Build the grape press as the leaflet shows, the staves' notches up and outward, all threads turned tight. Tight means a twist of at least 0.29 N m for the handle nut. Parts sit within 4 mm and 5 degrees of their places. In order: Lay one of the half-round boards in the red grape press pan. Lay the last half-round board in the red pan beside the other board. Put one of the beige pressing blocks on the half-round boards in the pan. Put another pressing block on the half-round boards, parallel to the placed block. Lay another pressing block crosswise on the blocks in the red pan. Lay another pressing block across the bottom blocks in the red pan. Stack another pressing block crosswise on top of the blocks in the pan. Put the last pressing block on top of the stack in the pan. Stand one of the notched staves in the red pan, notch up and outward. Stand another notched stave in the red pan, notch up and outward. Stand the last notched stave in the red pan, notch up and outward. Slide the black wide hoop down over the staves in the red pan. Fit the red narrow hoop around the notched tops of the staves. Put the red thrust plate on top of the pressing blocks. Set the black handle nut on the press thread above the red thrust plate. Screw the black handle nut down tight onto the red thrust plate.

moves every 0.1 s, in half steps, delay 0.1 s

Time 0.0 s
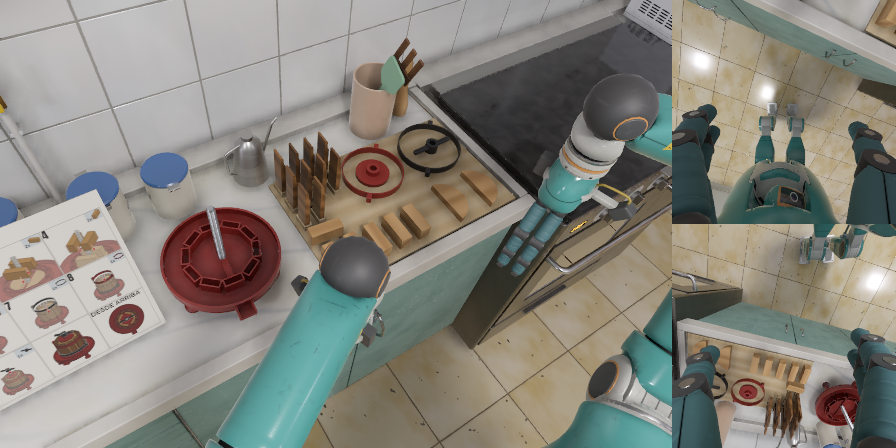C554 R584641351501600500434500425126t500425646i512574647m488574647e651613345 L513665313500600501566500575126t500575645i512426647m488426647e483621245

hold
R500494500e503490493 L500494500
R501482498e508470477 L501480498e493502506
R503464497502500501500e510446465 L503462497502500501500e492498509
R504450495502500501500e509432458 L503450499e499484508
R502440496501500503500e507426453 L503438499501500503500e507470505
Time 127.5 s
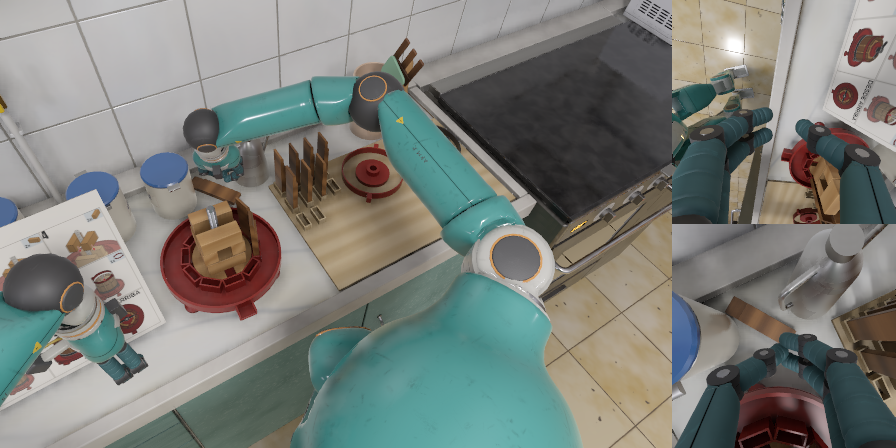C554 R454702428499591541599496510000t500496644i512504646m488504646e526625401 L434672315503600508437496578022t500520645i512481647m488481646e415614237

R505530525509548523500t500501500
R505530523510544521500t500500499
R504530521510538519500
R502534514507526513500
R501536506503512506500
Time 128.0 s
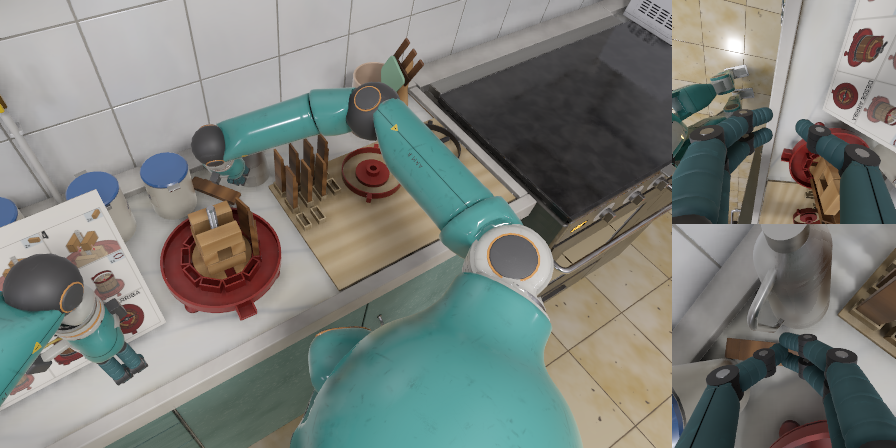C554 R455710434500587549595516472000t500495644i512504646m488504646e525630401 L434672315503600508437496578022t500520645i512481647m488481646e415614237

R502526502500504502500
hold
hold
hold
R498512498t500501500
R496524498
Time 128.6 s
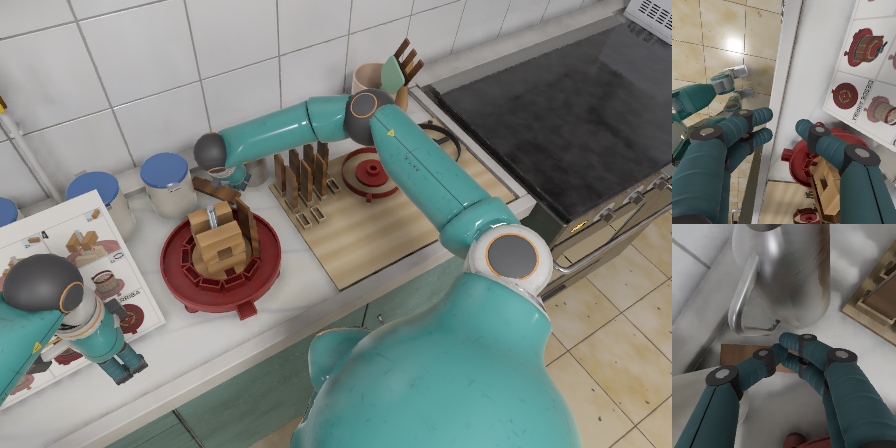C554 R455714435500587550593518469000t500495644i512504646m488504646e524634401 L434672315503600508437496578022t500520645i512481647m488481646e415614237

R496528498502500502500
R496524500
R496518500
R498514500
R500510500
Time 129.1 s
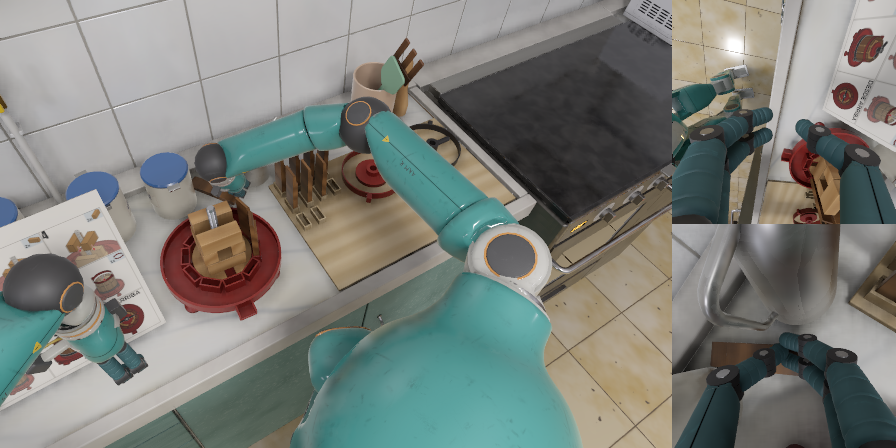C554 R454720434499586550593519469000t500496644i512504646m488504646e523638400 L434672315503600508437496578022t500520645i512481647m488481646e415614237

R500508500
R500508500
hold
hold
R505508491494496497500m500501501
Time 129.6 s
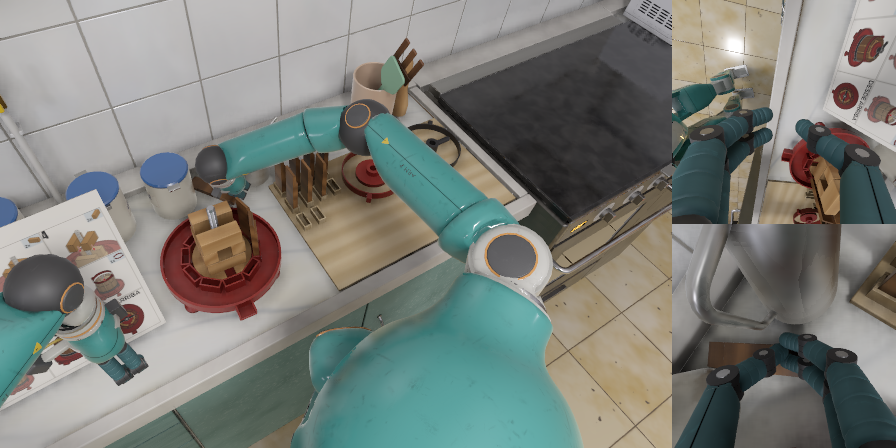C554 R455721434499586551593519469000t500496644i512504646m488502645e522638400 L434672315503600508437496578022t500520645i512481647m488481646e415614237

R510508483488492497500t500501500
R515506478486490498500t500501500
R517506476486490498500t500500499
R517506478486490496500
R517506478486490496500i500499500m500503502
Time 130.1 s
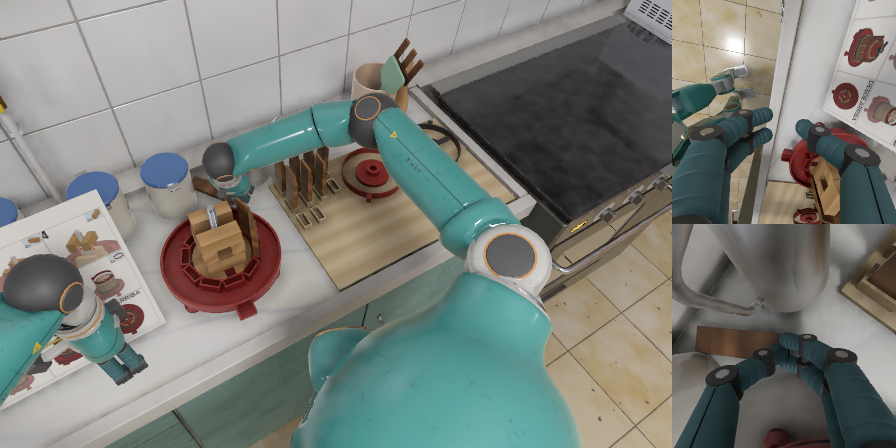C554 R457721430497591542595515474000t500494644i512503646m488501644e526637403 L434672315504600508437496578022t500520645i512481647m488481646e415614237

R517504478488490499500m500502501
R515498480488490499500
R515498480486490498500
R515500480486490498500e517490508
R515500480488490501500
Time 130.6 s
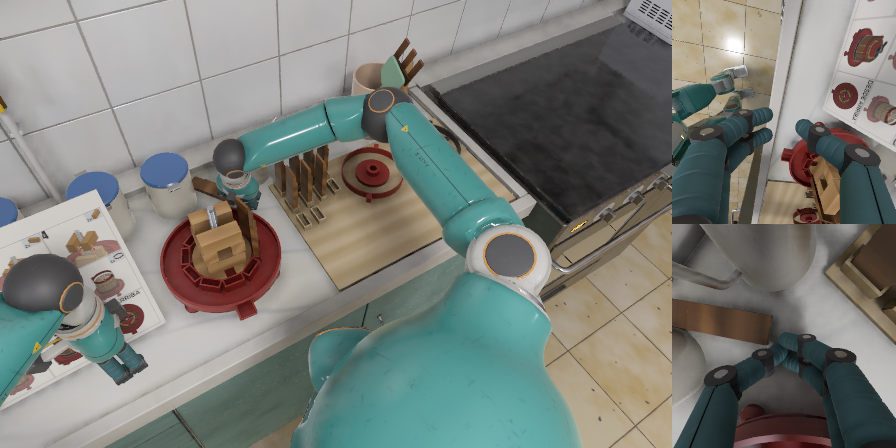C554 R461722424495595530598511482000t500495643i512503646m488503646e532636406 L434672315503600509437495578022t500520645i512481647m488481646e415614237

R512500483490492501500t500501501
R507500489494496499500i500499500
Rt500501500
hold
Rm500499500
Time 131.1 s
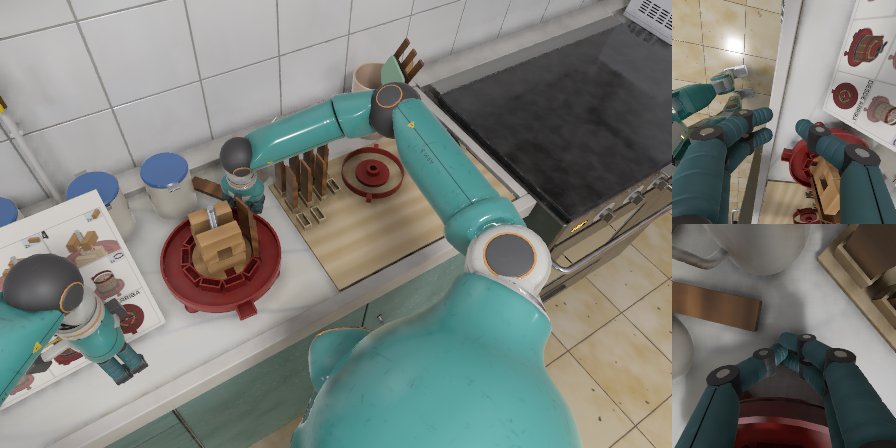C554 R464722420494597524599509486000t500495644i512503646m488504646e535634407 L434672315503600509437496578022t500520645i512481647m488481646e415614237

R500496500m500499500
R500480500t500492501i500507500m500507501
R500458500t500478502i500515500m500517501
R500436500t500471502i500528501m500529501
R500420500498498500500t500476500i500525500m500526500
R498412502498492498500i500518500
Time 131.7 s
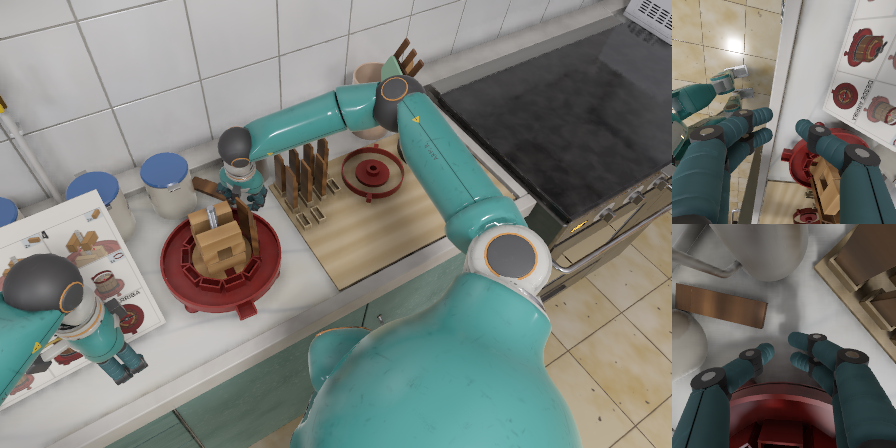C554 R464714420494597524598510485024t500476646i512517647m488518647e537630407 L434672315503600508437496578022t500520645i512481647m488481646e415614237

R498418502499482494500
R496440503495472491500
R494464503493462489500
R491482505493454489500t500501500i500501500
R489490505493448489500m500499500
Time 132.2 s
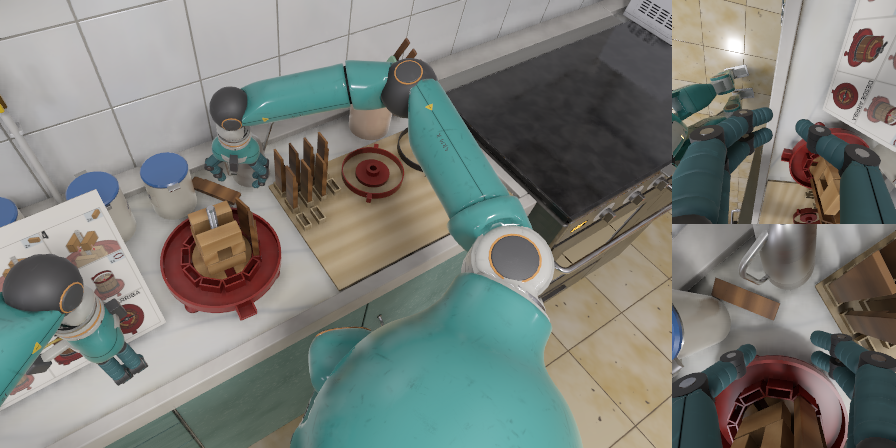C554 R463696421495598519600504505055t500463645i512534647m488535647e538622407 L434672315503600508437496578022t500520645i512481647m488481646e415614237

R491496505491446489500
R491494505491446489500
R491494505491446491500
R491494505491444493500
R491494507491444493500
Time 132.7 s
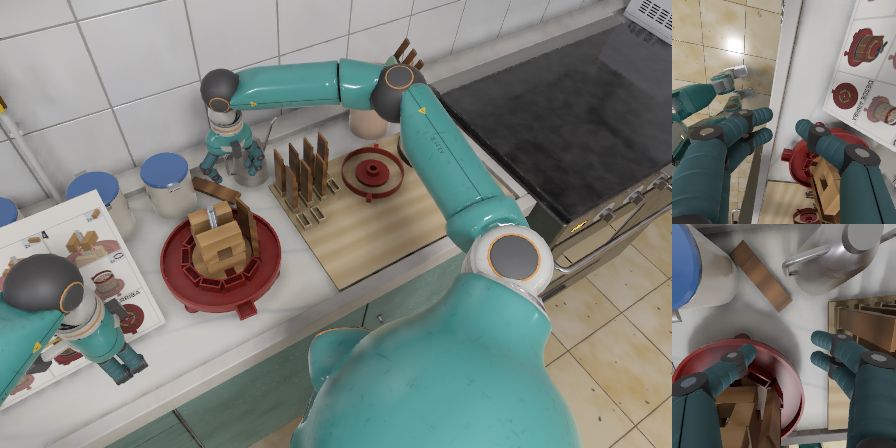C554 R460694422498600509585497552054t500464645i512535647m488535647e535625406 L434672315503600508437496578022t500520645i512481647m488481646e415614237

R491494505491446495500
R491494505491448495500
R491496505490452497500
R494496503492462499500
R498498504496474500500
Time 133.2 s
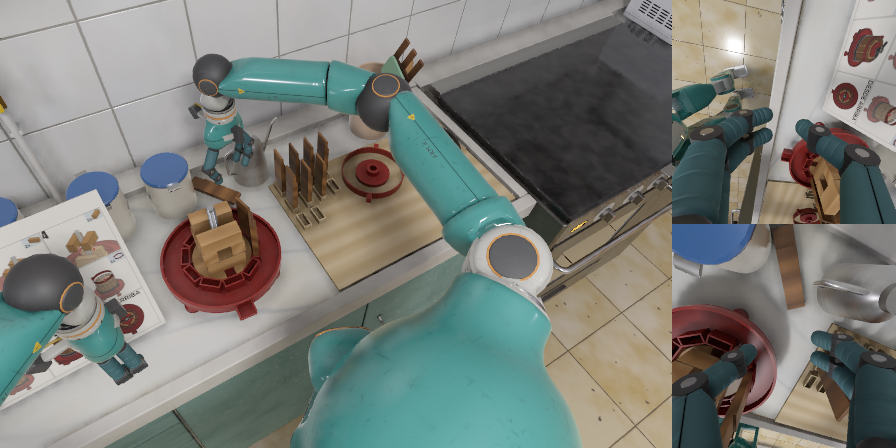C554 R458692423501600500554499584054t500464645i512535647m488535647e529628403 L434672315503600508437496578022t500520645i512481647m488481646e415614237

hold
hold
R498500500500500500500
hold
hold
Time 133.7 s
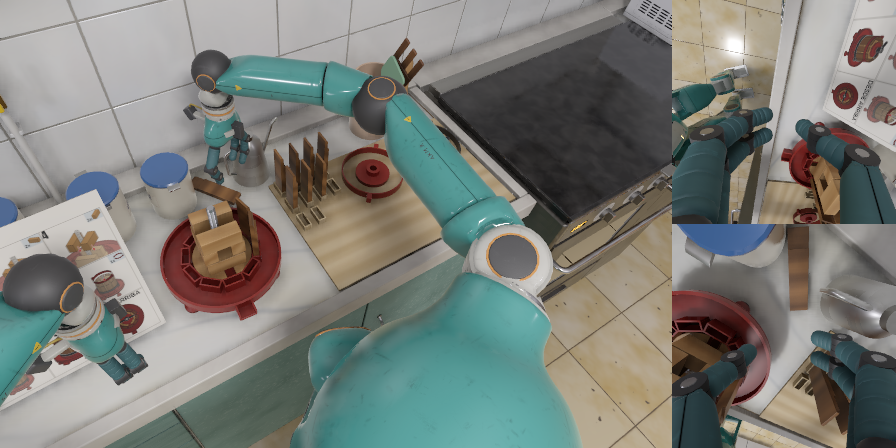C554 R457692424502600497540502591054t500464645i512535647m488535647e528629403 L434672315503600508437496578022t500520645i512481647m488481646e415614237

hold
R504500500 B500500501
R508500503 B500500503
R511500507500502500500 B500500505
R515500510500504500500 B500500507
R521500511500504500500e517490506 B500500510
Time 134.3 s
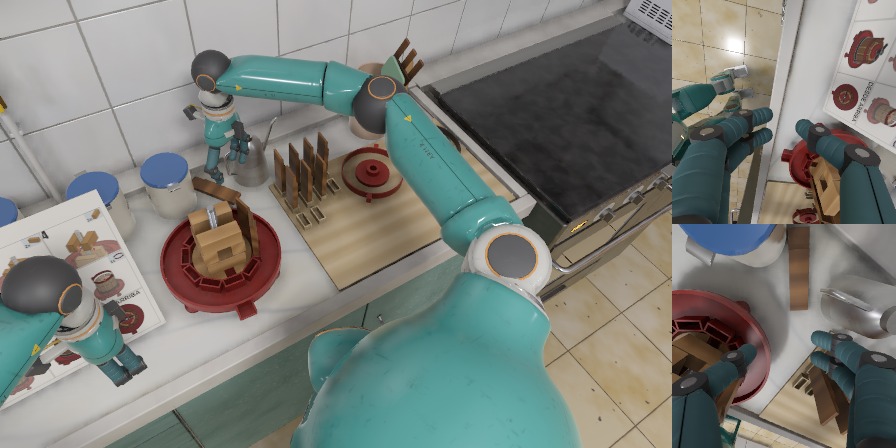C554 R458692424502600497540502592054t500464645i512535647m488535647e528628403 L433672314503600508437496577022t500520645i512481647m488481646e415614236

R524500513500504500500e521490509 B500500512
R526498516500506500500 B500500514
R532504517500506498500 B500500515
R533498520500508500500 B500500517
R537498521500508500500 B500500518
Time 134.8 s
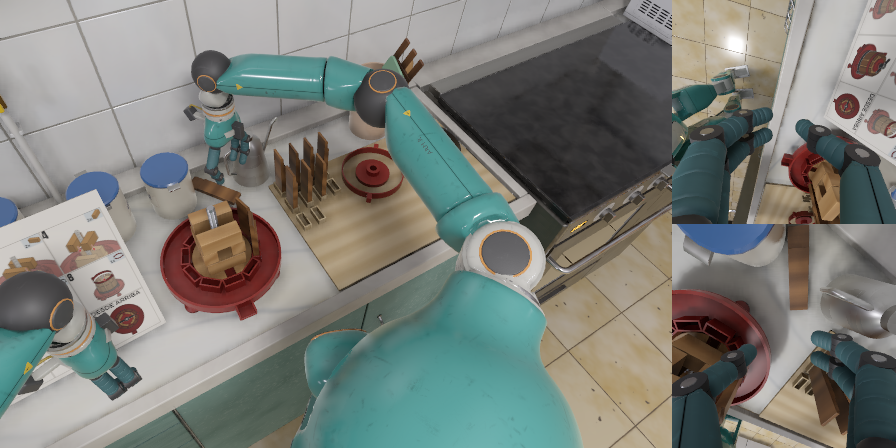C554 R458692424502600497540502592054t500464645i512535647m488535647e529627406 L432673310503600508434496575022t500520645i512481647m488481646e417614230

R541500520500508500500 B500500519
R542500523500508500500 B500500521
R546500524500508500500 B500500522
R547500526500510500500 B500500523
R547500526500510500500 B500500523
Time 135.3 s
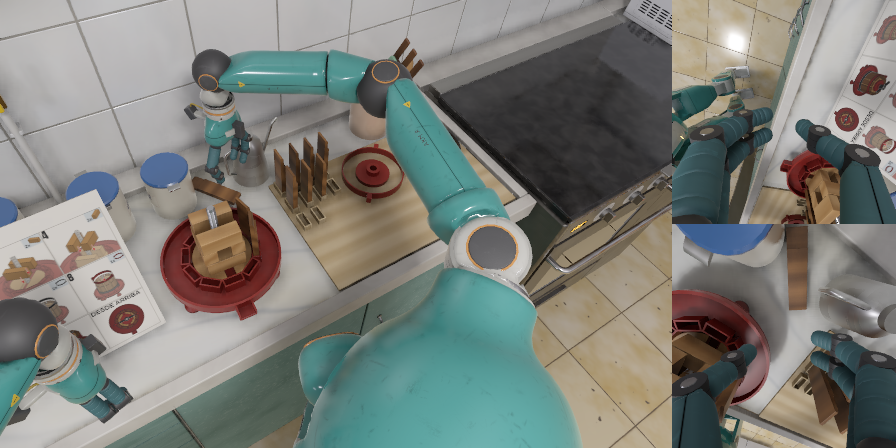C554 R458692424502600498540501591054t500464645i512535647m488535647e530625410 L430672301502600509428496569022t500520645i512481647m488481646e422613221

R547500525500510500500 B500500524
R549500525500510500500 B500500524
R550500526500510500500 B500500524
R548500527498510499500 B500500524
R546500525498510499500 B500500523
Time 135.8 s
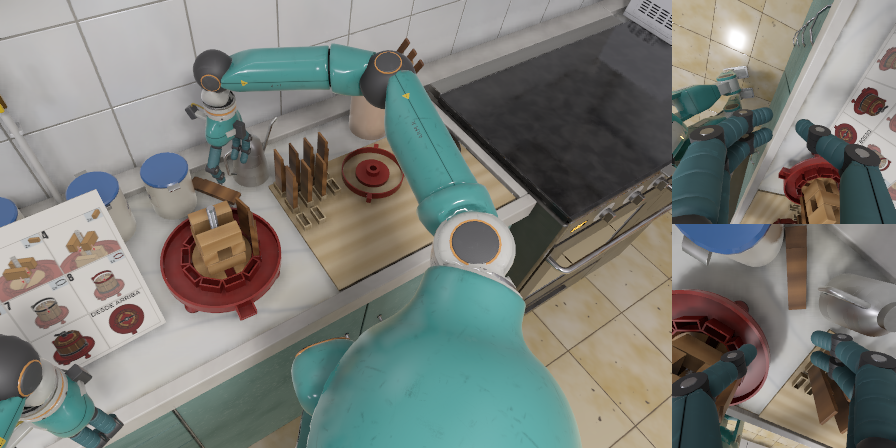C554 R458692424501600498541501591054t500464645i512535647m488535647e531624414 L429672291502600509422496562022t500520645i512481647m488481646e427613211

R546500526501508498500 B500500523
R546500525501508498500 B500500522
R543500522500508500500 B500500521
R539500521500508500500 B500500520
R537500521500508500500 B500500519
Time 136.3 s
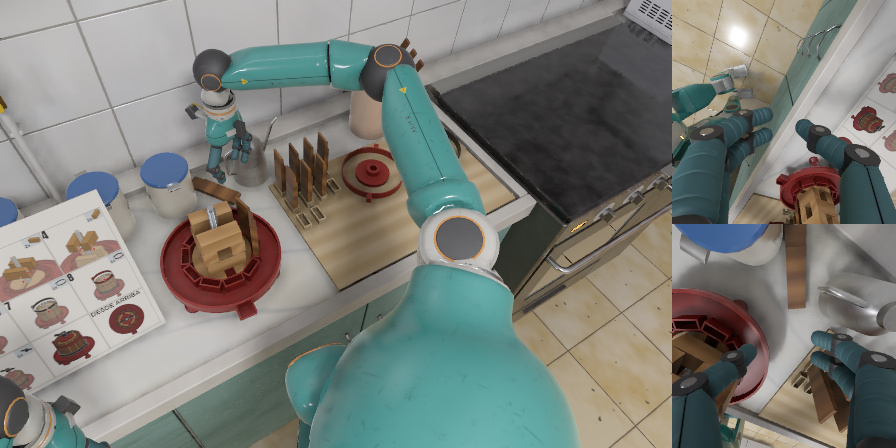C554 R459692424502600497541501591054t500464645i512535647m488535647e531623417 L429672283501600509417496556022t500520645i512481647m488481646e434614202

R533500520500508500500 B500500517
R531500518500506500500 B500500515
R529500514500506500500 B500500514
R523500512 B500500512
R519500510500504500500 B500500510
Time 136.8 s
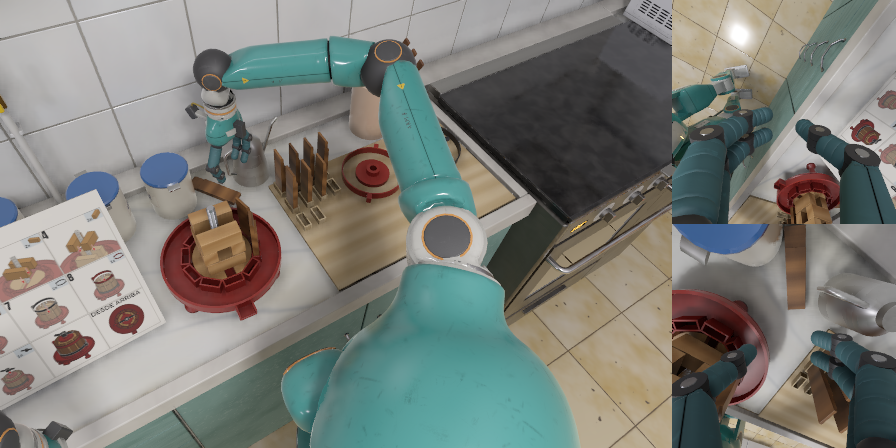C554 R458692424502600497541502591054t500464645i512535647m488535647e531622418 L429672275500600509414496550022t500520645i512481647m488481646e439613196

R516500509 B500500507
R511500506500502500500 B500500505
R507500504 B500500504
hold
hold
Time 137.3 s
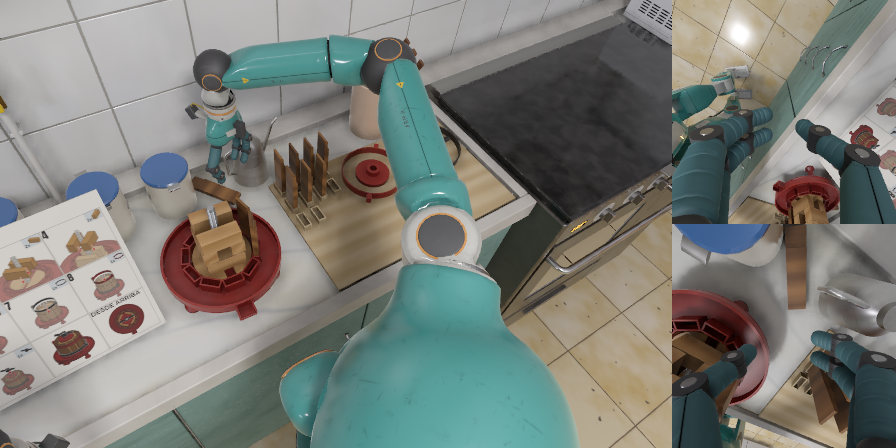C554 R458692424502600497541502591054t500464645i512535647m488535647e531622419 L429672273500600509412496548022t500520645i512481647m488481646e441613193

hold
R490502510
R477504521
R462506534
R453508542
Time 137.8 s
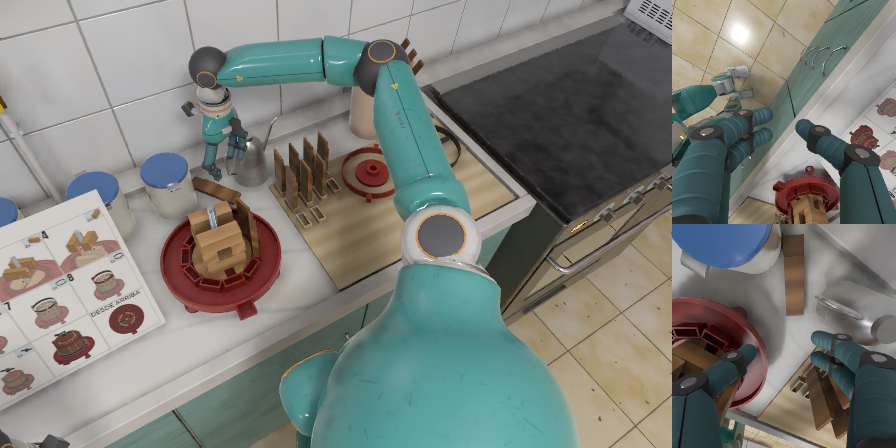C554 R456692426502600497541502591054t500464645i512535647m488535647e528622418 L429672272500600509412496548022t500520645i512481647m488481646e441613193

R449510545
R453510542
R462506534
R476504523
R489500512
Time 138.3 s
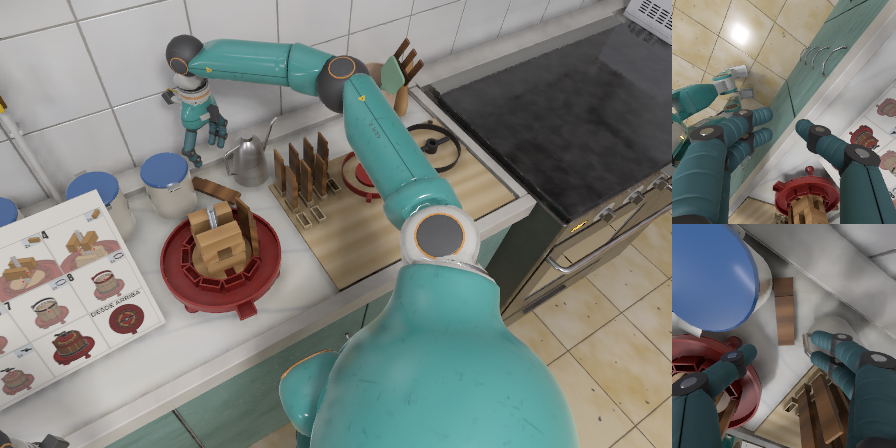C554 R443694438502600497541502591054t500464645i512535647m488535647e513628414 L429672273500600509412496548022t500520645i512481647m488481646e441613193

hold
hold
hold
R500516500500498500500
R500530500
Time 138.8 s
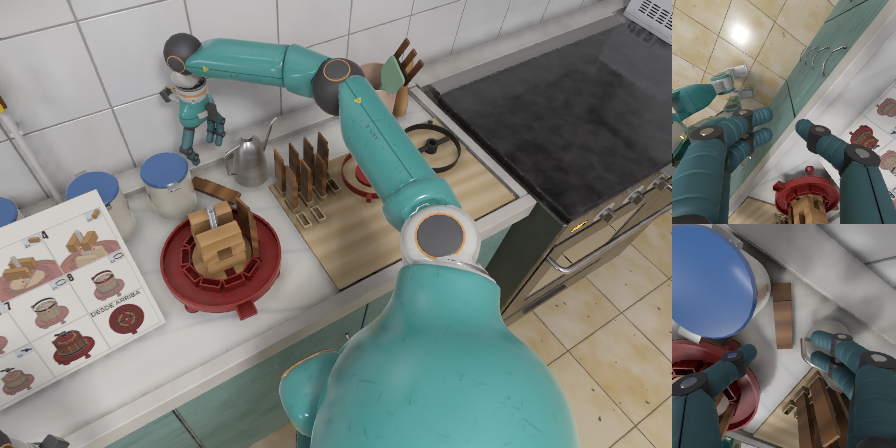C554 R443694439502600498540501591054t500464645i512535647m488535647e511629413 L429672272500600509412496548022t500520645i512481647m488481646e441613193

R500536500
R500536500
R500538500
R499538502
R501538503
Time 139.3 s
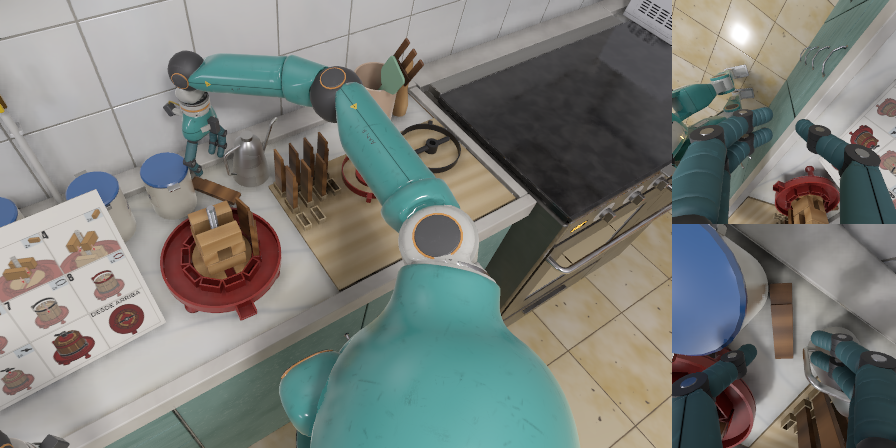C554 R443704439502600497540502592054t500464645i512535647m488535647e510633414 L429672272500600509412496548022t500520645i512481647m488481646e441613193

R502538501
R500538500
R500536500
R500534500
R499530502
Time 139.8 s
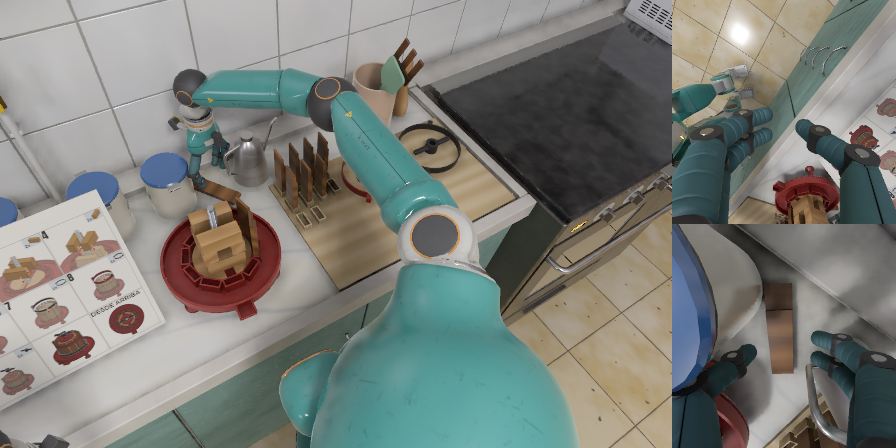C554 R443714439502600497540502592054t500464645i512535647m488535647e509638413 L429672272500600509412496548022t500520645i512481647m488481646e441613193

R499518502
R500506500
hold
hold
R502512501
R503522499
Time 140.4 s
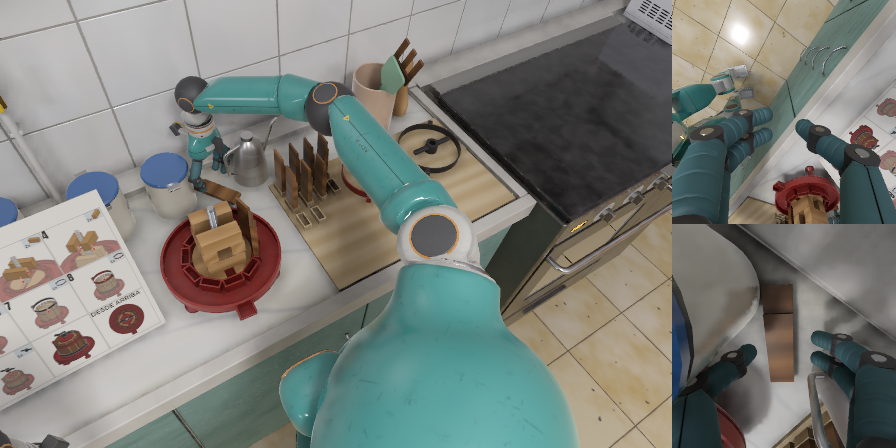C554 R443718439502600498540502592054t500464645i512535647m488535647e509640413 L429672272500600509412496548022t500520645i512481647m488481646e441613193

R501526498
R501522498
R500518500
R500516500
R500514500
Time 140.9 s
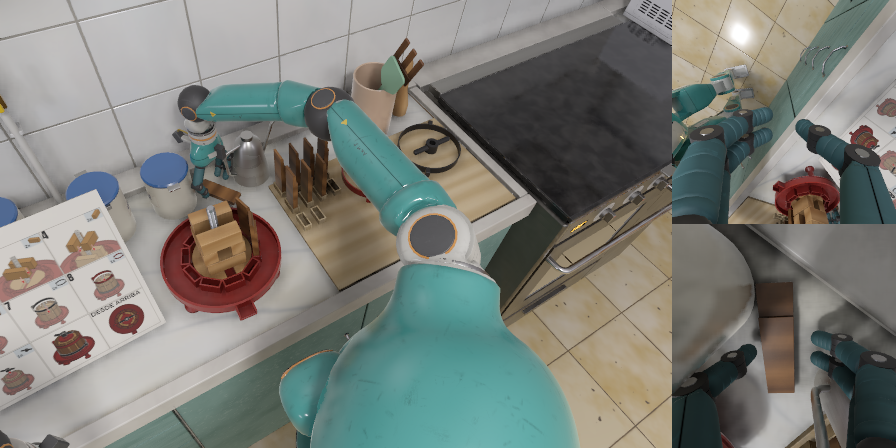C554 R443723439502600497540502592054t500464645i512535647m488535647e508643413 L429672273500600509412496548022t500520645i512481647m488481646e441613193

R500512500
hold
Rm500501500
hold
hold
Rt500505500i500496500m500495500
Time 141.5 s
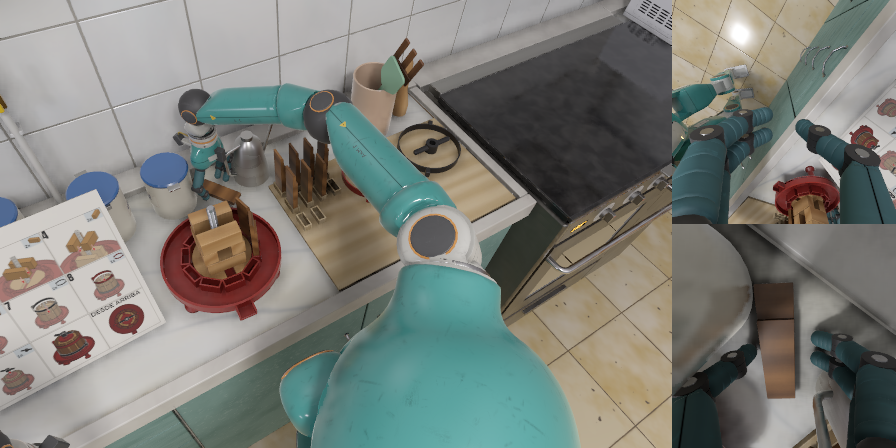C554 R443725439502600498540501592054t500464645i512534646m488535646e508644412 L429673272500600509412496548022t500520645i512481647m488481646e441614193

hold
R500506500497500501500t500505500i500496500
Rt500505500i500496500m500495500
Rt500505500
Rt500505500i500496500m500495500
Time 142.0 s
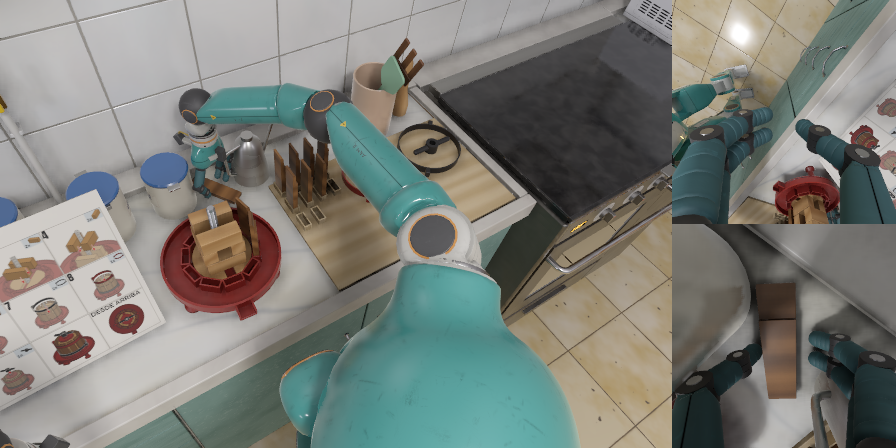C554 R443725439502600498540501592046t500469645i512532646m488532646e508644412 L429672272500600509412496548022t500520645i512481647m488481646e441614193

Rt500505500i500496500m500495500
Rt500505500
Rt500505500i500496500m500495500
Rt500505500i500501500
Rt500505500m500495500
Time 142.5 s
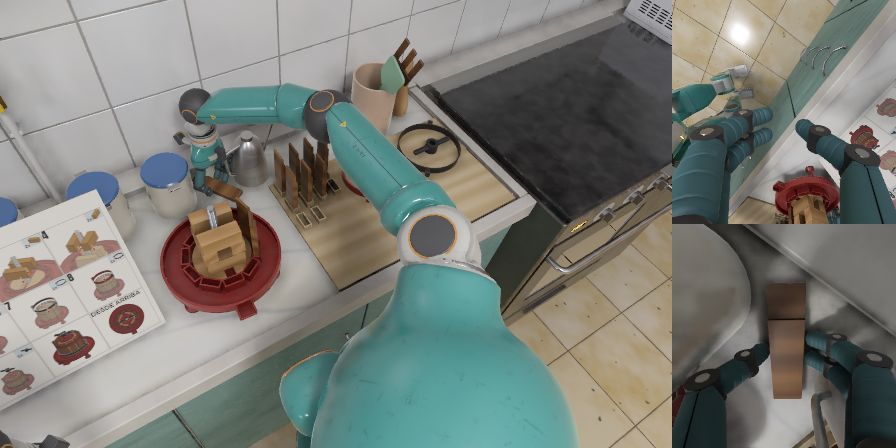C554 R443725439502600498540501592034t500478645i512529646m488528646e508644412 L429672272500600509412496548022t500520645i512481647m488481646e441614193

Rt500505500
Rt500504499i500497500
Rt500513495i500488498m500488497
Rt500522489i500480495m500480494
Rt500524488i500479494m500478493
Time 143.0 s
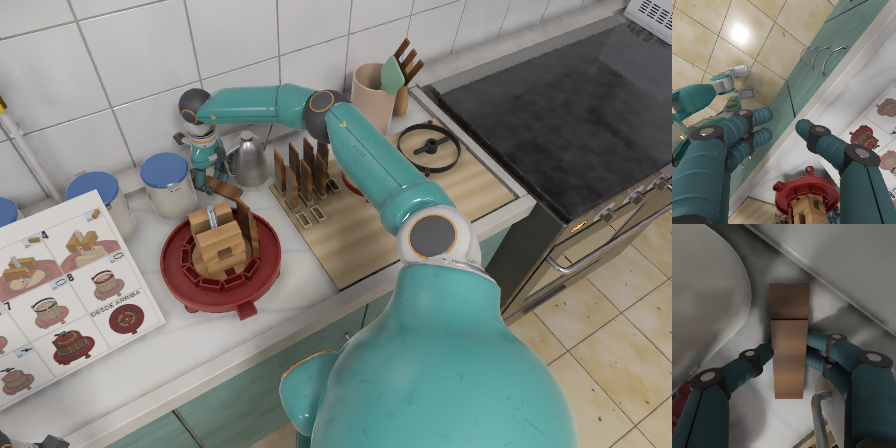C554 R443725439502600498540501592029t500482645i512529646m488528646e508644412 L429672272500600509412496548022t500520645i512481647m488481646e441613193

R499500497i500479494m500478493
R499492497
R501480498i500479494
R500472500m500478493
R500474500
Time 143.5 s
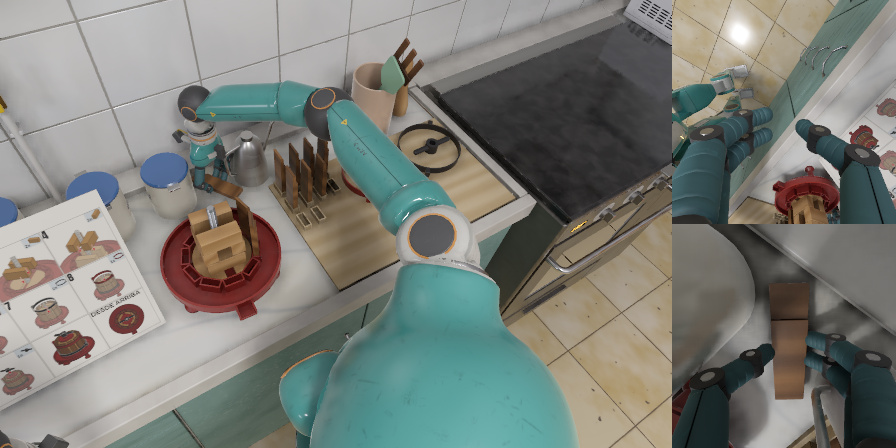C554 R443722439502600497540502592028t500483644i512528646m488527646e508643413 L429672273500600509412496548022t500520645i512481647m488481646e441614193

R500478500
R500484500
hold
hold
hold
R501490498
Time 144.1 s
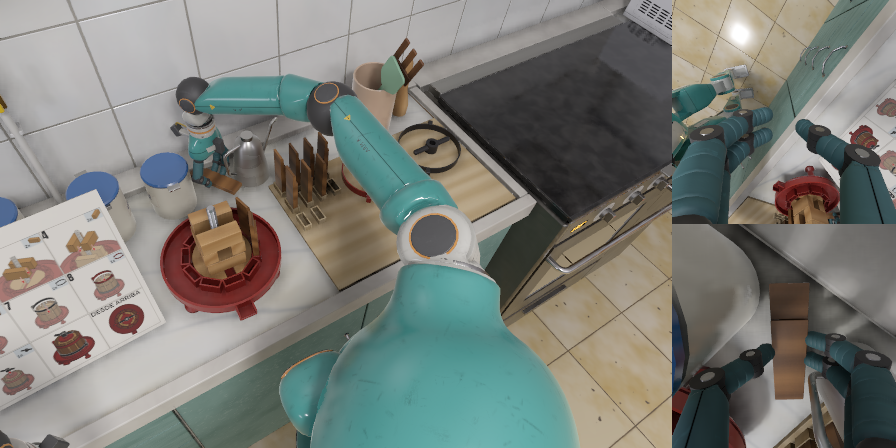C554 R443718439502600497540502592028t500483644i512528646m488527646e509640413 L429672273500600509412496548022t500520645i512481647m488481646e441613193

R499478497e502480501
R498466496
R498462496
R498458499
R499458497
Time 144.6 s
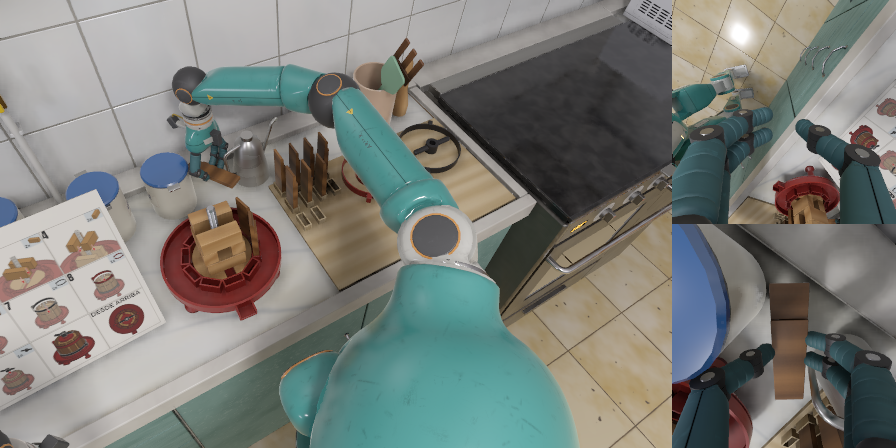C554 R443710438502600497540502592028t500483644i512528646m488527646e510636414 L429672272500600509412495548022t500520645i512481647m488481646e441614193

R499454497
R499448497
R498434499
R500422500
R509418496
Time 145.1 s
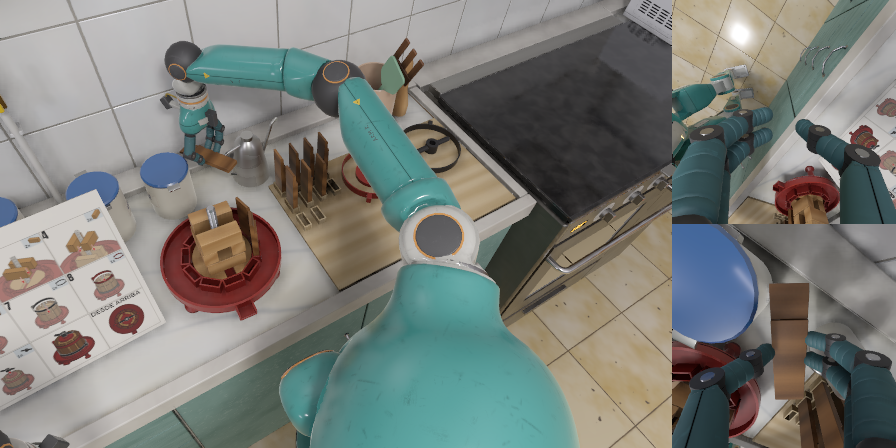C554 R442695437501600497540502592028t500483644i512528646m488527646e511630414 L429672273500600509412496548022t500520645i512481647m488481646e441614193

R520426489
R539446472502498501500
R558468455
R569482447502500501500
R567488446502500501500
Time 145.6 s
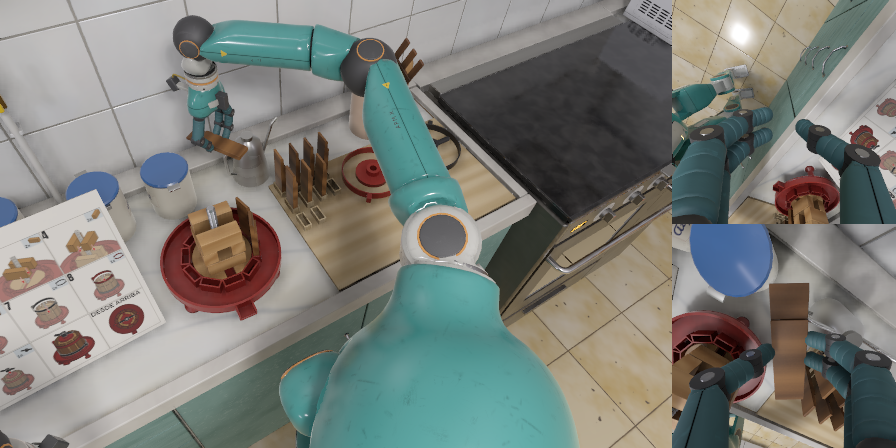C554 R452681430501600499539501592028t500483644i512528646m488527646e523621417 L429672273500600509412496548022t500520645i512481647m488481646e441614193

R552494456502500501500
R536496470
R518498485
hold
hold
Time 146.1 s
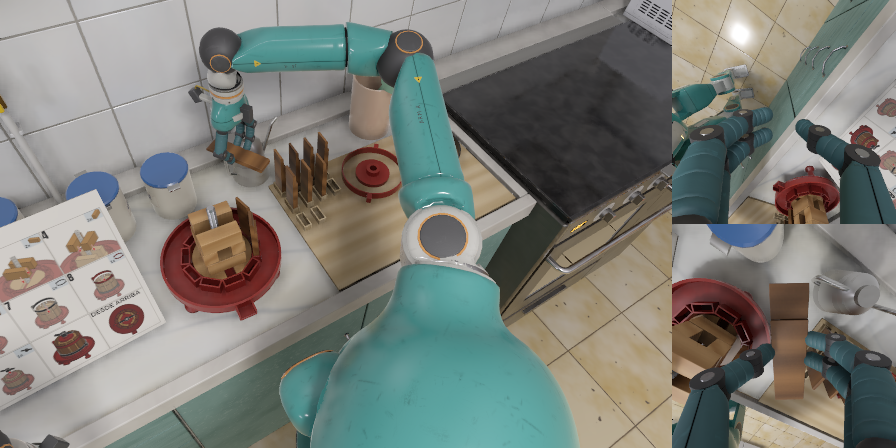C554 R462679422500600500539500592028t500483644i512528646m488527646e537618419 L429672272500600509412496548022t500520645i512481647m488481646e441614193

hold
hold
B500500491
B500500476
B500500459
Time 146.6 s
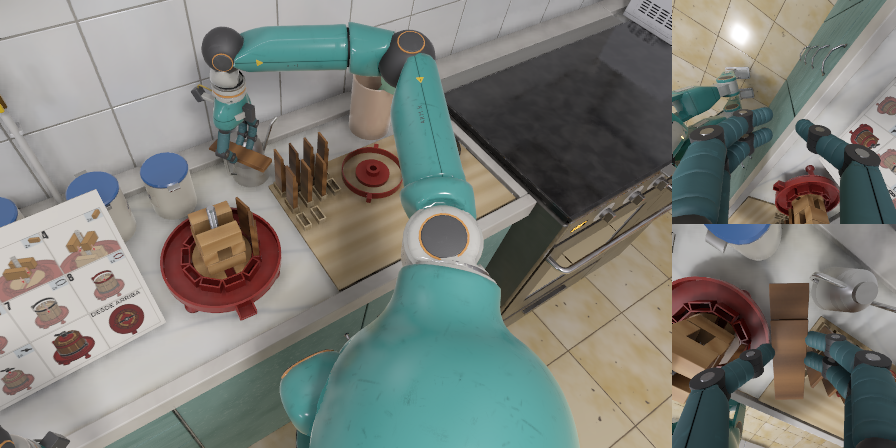C554 R465679423500600500541500591028t500483644i512528646m488527646e538618419 L429672274500600509413496549022t500520645i512481647m488481646e441614194

B500500446
R502500501 B500500437
B500500432
B500500433
B500500437
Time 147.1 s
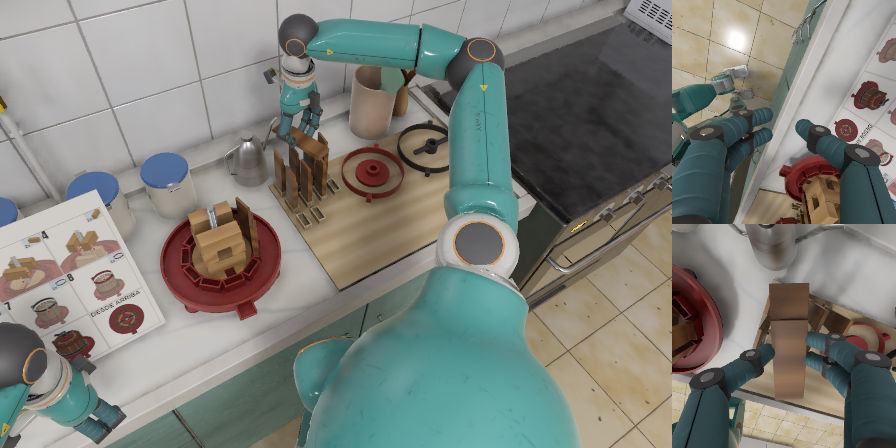C554 R498679436500600500560500580028t500483644i512528646m488527646e566618416 L430672298502600509426496567022t500520645i512481647m488481646e425614215

B500500447
B500500460
Rt500522490i500479494 B500500477
hold
R498500500500500498500
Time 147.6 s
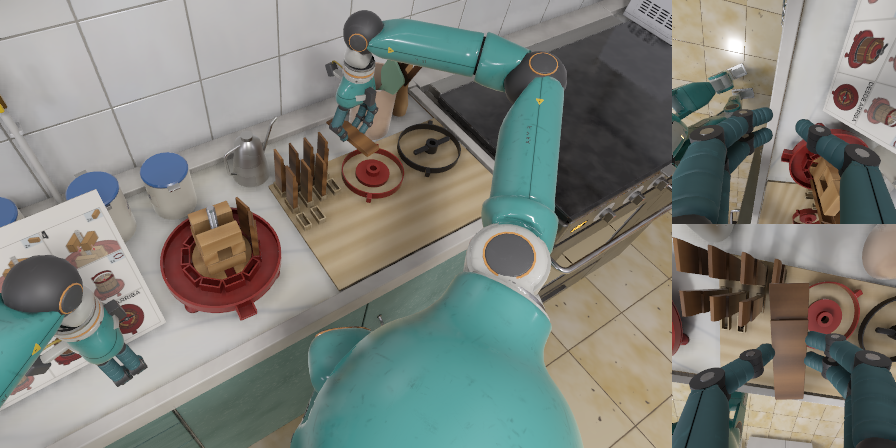C554 R522679440500600500572501570028t500483644i512528646m488527646e589618408 L434672314503600508437496578022t500520645i512481647m488481646e415614236

hold
R500500500
hold
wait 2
Re502512502
Re503522504
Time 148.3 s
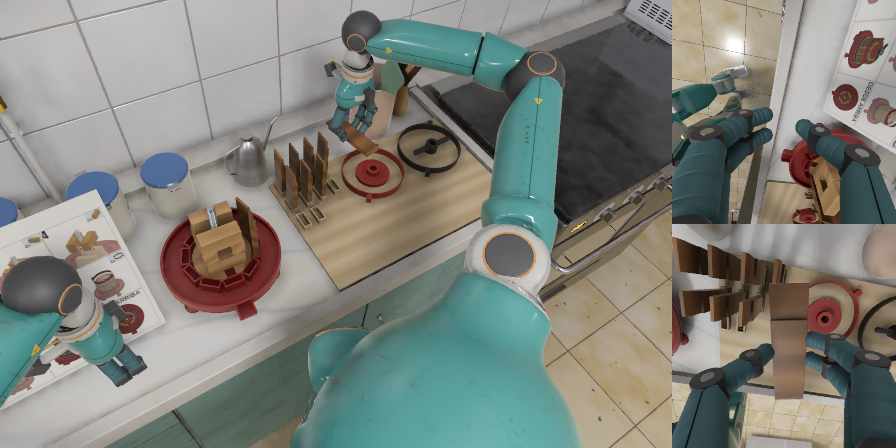C554 R521679440500600500571500570028t500482645i512528646m488527646e589618408 L434672314503600508437496577022t500520645i512481647m488481646e415614236

Re501526506
Re499524506
Re503528504
R500498500e501526504
Re501528504
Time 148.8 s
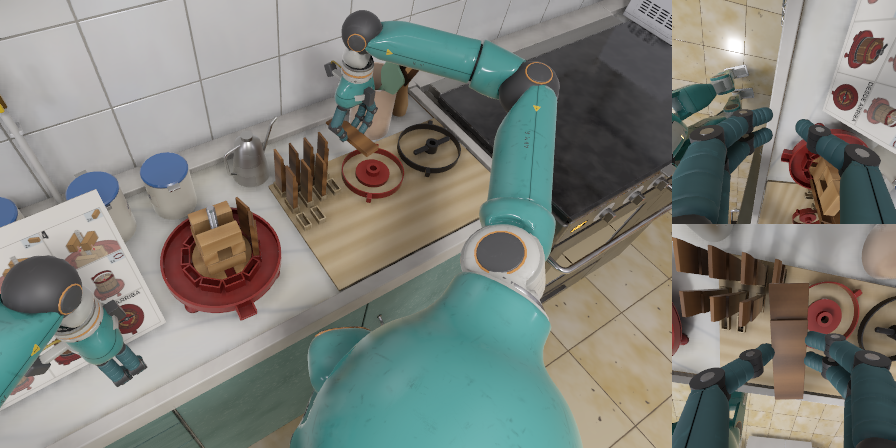C554 R521679440500600500571500570028t500482645i512528646m488527646e589624410 L434672314503600509437495577022t500520645i512481647m488481646e415613236

Re497530506
Re497534506
Re495536505
Re493536505
R502500500e496536503
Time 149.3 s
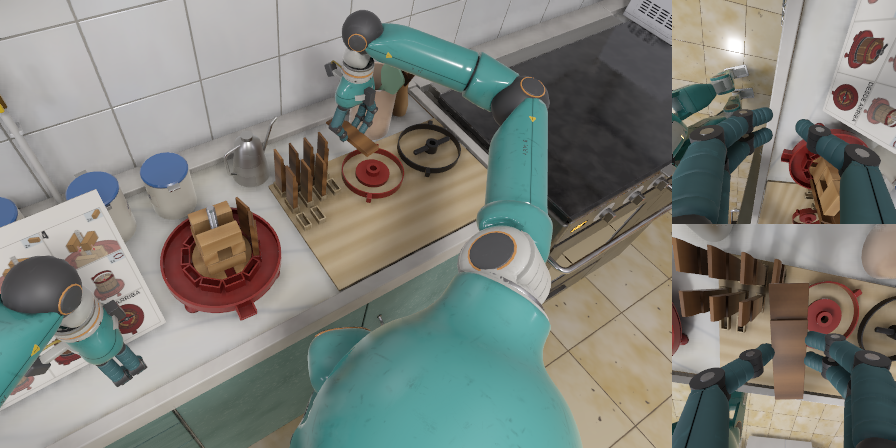C554 R521679440500600500571500570028t500482645i512528646m488527646e589633411 L434672314503600509437496577022t500520645i512481647m488481646e415614236

Re494526503
hold
hold
hold
R502502496503498506500
